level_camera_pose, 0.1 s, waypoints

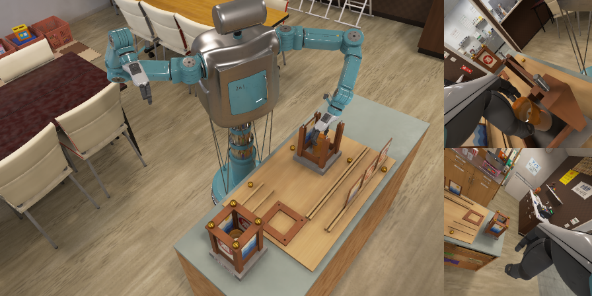R -347 746 984, 1 100 -1, 42 -1 -91, 20, tips 15 22 124, 15 71 126, 7 43 74. L 349 1149 1110, 2 100 1, 77 -2 64, 62, tips 15 -8 125, 21 -85 126, 4 -85 126. Base. Camera 2101, -7 73 68, 100 10 0
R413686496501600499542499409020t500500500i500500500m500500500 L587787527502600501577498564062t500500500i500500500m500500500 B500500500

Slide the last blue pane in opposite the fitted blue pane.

R413686496500600500542500409021i501500500m499500499 L589768522500600501562499578029t500483500i500519500m500519500
